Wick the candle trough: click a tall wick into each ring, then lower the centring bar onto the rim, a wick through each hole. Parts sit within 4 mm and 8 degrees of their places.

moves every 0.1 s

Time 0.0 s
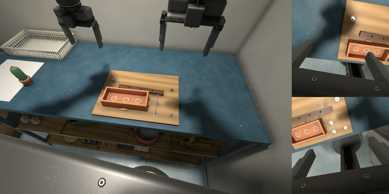C555 R522557329500600500598500478110e557470270 L437576366500600500598500478110e398497319

L500500500500500500460
R503500499 L502503501500504500460
R507500498 L505508503500510500460
R515500496 L508512505500516500460
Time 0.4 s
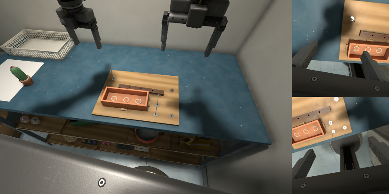C555 R523557328500600500598500478110e558470269 L438578367500600500596500472090e398498319

R524500495 L510515505500520500460
R532500493e524496492 L511516505500521500460
R537499492e530497493 L511516505500521500460
R537499491e531499493 L510516506500521500471
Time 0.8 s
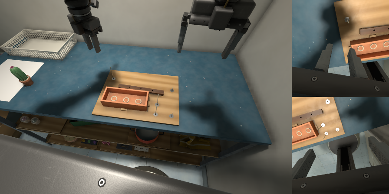C555 R536557326500600500598500478110e567468267 L442585369500600499583500444025e402500323

R534500492e529501494 L509516506501521500500e506510509
R527500493e523501495 L508517505500521500500e504513510
R518500496 L508517505500520500500
R510500498 L508518505500520500500
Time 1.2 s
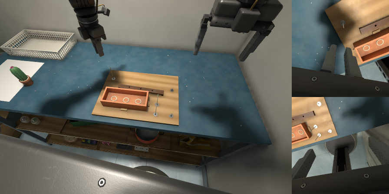C555 R546557323500600500598500478110e576469264 L445591371500600500564500423018e404504327

R504500499 L507518504500520500500e504513509
L507517504500521500500e502515509
L506518504500521500500
L506518504501521500500
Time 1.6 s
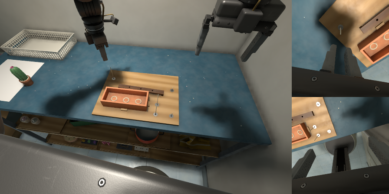C555 R546557323500600500598500478110e577468264 L448598373500600500539500408018e407509330

L506519503501521500500e502514507
L505518502500521500500e501516508
L504519502500520500500e502514507
L503519502500520500500e501513506
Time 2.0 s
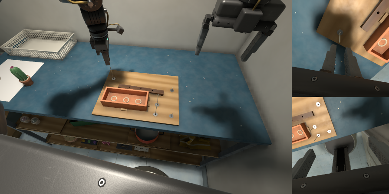C555 R546557323500600500598500478110e576468264 L450605374500600500516500401018e408515333

L502520501500521500500e500517507
L502521501500519499500
L501524501500515500500
L500533500500509500500e499524508
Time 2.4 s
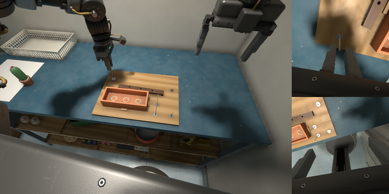C555 R546557323500600500598500478110e577468264 L450615374500600500488500401018e408521336

L500544500e499535510
L500544500
L500532501
L500517500
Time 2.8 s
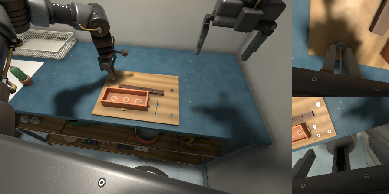C555 R546557323500600500598500478110e577468264 L451629374500600500487500401018e408532339

hold
L500501499
hold
hold
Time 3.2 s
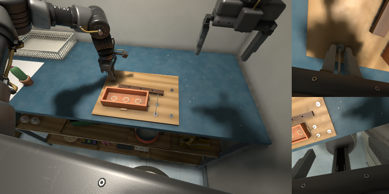C555 R546557323500600500598500478110e576468264 L450630374500600500487500401018e408533339

L500500500500500500482
hold
hold
L500499500
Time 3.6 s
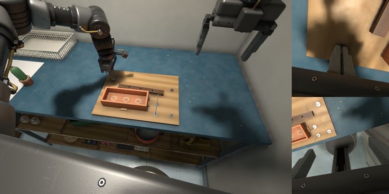C555 R546557323500600500598500478110e576468264 L451630374500600500487500401002e408533339

hold
hold
L500499500
L500491500
L500481499
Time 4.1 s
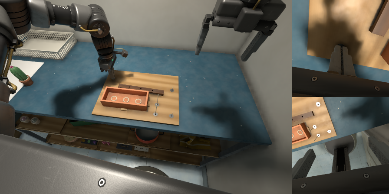C555 R546557323500600500598500478110e576468264 L450628374500600500487500401002e408533339

L501469497
L502464492
L504470477
L506482462e487484491
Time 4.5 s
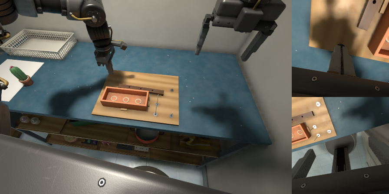C555 R546557323500600500598500478110e576468264 L451617369500600500487500401002e405525336

L508492450e486489492
L509497446e489493494
L510500444e492496496
L510503446
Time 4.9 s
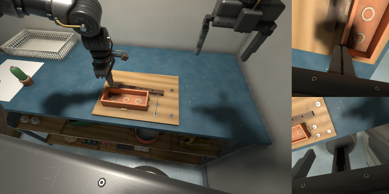C555 R546557323500600500598500478110e577468264 L455615348500600501487501401002e401522334

L508509458
L505516473
L502520488
L501520496
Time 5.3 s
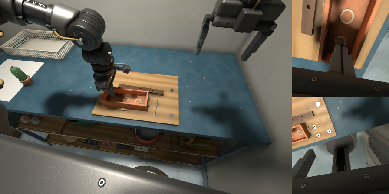C555 R546557323500600500598500478110e576468264 L457621339500600500487500401002e402525335

L500513499
L500505500
hold
hold
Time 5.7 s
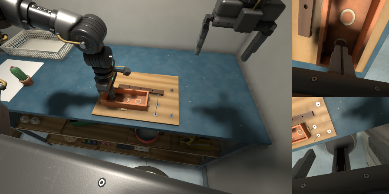C555 R546557323500600500598500478110e576468264 L457624339500600500487500401002e402528336

hold
L500504500
L500508500
L501511500
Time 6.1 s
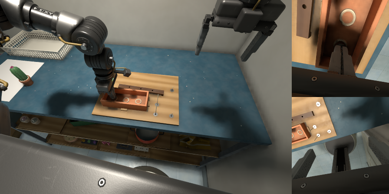C555 R546557323500600500598500478110e577468264 L457626339500600500487500401002e402529336

L501511500
L500514500
L500516500
L500517500
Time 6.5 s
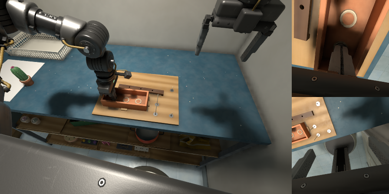C554 R546557324500600500598500478110e576469265 L457628339500600501487501401003e403531338

hold
L499510500
L499505500e501499500
L499504500
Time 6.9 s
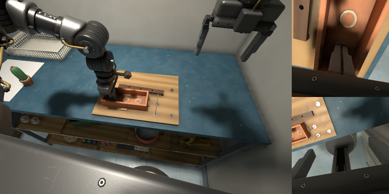C555 R546557323500600500598500478110e576468264 L457628339500600500487500401002e403531337

hold
hold
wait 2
L499501500
L499499500
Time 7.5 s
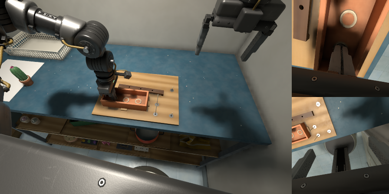C555 R546557323500600500598500478110e576468264 L457628339500600500487500401002e403531337

L499498500
hold
hold
hold
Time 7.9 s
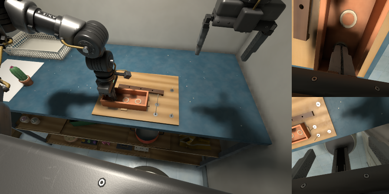C555 R546557323500600500598500478110e576468264 L457628338500600500487500401002e403530337

L500498499500500500516
hold
hold
L500500500
L500499500
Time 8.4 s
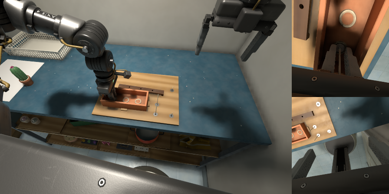C555 R546557323500600500598500478110e577468264 L457628338500600500487500401018e403530337

L501491500
L502480499
L508466496
L517457493
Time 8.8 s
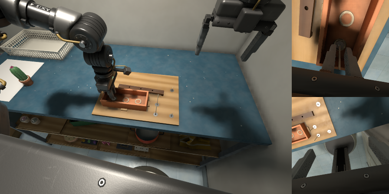C555 R546557323500600500598500478110e577468264 L458621338500600500487500401018e403525335

L531460488e527468497
L543471483e541473501
L550484479
L553493478
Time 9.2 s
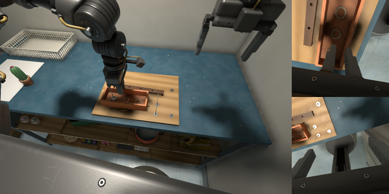C555 R546557323500600500598500478110e576468264 L473608332500600500487500401018e416515336

L554498478
L554500478
L554503478e559499499
L552507479
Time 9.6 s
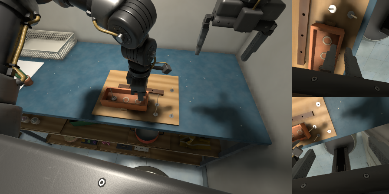C555 R546557323500600500598500478110e576468264 L494608324500600500487500401018e439514337

L542520483
L529534488
L514545494
L504548499
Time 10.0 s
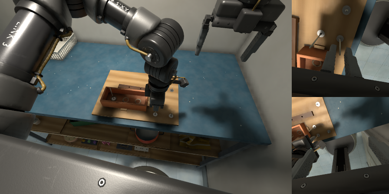C555 R546557323500600500598500478110e576468264 L506617319500600500487500401018e455523338

L499538500
L499524500e504516503
L500510499
hold
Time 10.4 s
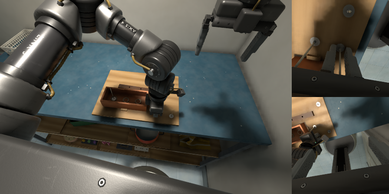C555 R546557323500600500598500478110e576468264 L507631318500600500487500401018e458531339

L500500500
hold
hold
L500500500500500500482
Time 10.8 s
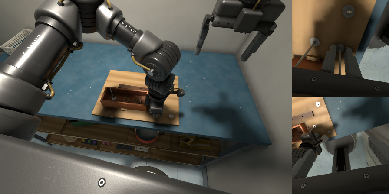C555 R546557323500600500598500478110e577468264 L507631318500600500487500401018e458531339

hold
hold
hold
hold
